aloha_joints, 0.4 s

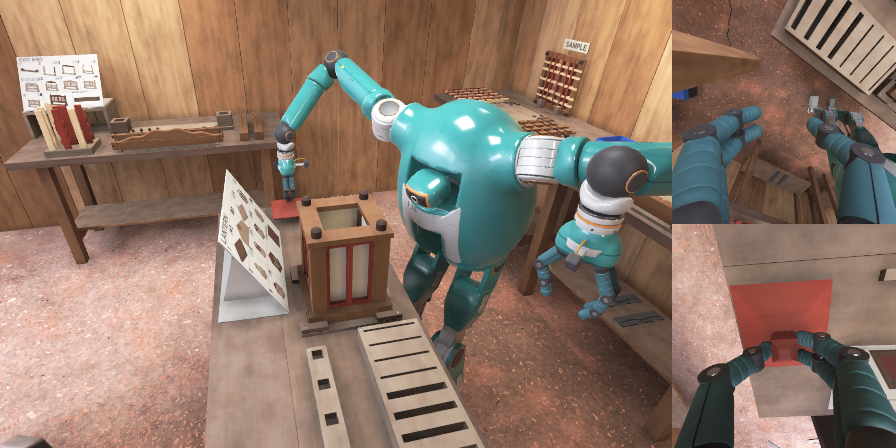R joints 79 126 -108 116 99 -46 -60, 218 -567 53, 0 0 -100, 51 86 0, 21, tips 0 -19 145, 12 20 146, -12 20 146. L joints 128 113 -99 113 -71 98 -63, 352 440 292, -1 0 -100, 1 -100 0, 49, tips 0 34 145, 12 -33 146, -12 -32 146. Torso joints 456. Base. Camera 989 567 766, -56 -63 -53, -75 67 -1
[2.236, 1.965, -1.730, 1.979, -1.233, 1.704, -1.105, 0.39, 0.000, 0.034, 0.145, 0.012, -0.033, 0.146, -0.012, -0.032, 0.146, 1.377, 2.201, -1.893, 2.026, 1.733, -0.810, -1.044, 0.17, 0.000, -0.019, 0.145, 0.012, 0.020, 0.146, -0.012, 0.020, 0.146, 0.456, 0.000, 0.000, 0.000]

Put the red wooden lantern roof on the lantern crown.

[2.234, 1.965, -1.733, 1.979, -1.234, 1.701, -1.106, 0.39, 0.000, 0.034, 0.145, 0.012, -0.032, 0.146, -0.012, -0.033, 0.146, 1.431, 2.289, -1.648, 2.215, 1.746, -1.061, -0.859, 0.05, 0.000, 0.011, 0.129, 0.012, -0.005, 0.136, -0.012, -0.004, 0.136, 0.456, 0.000, 0.000, 0.000]
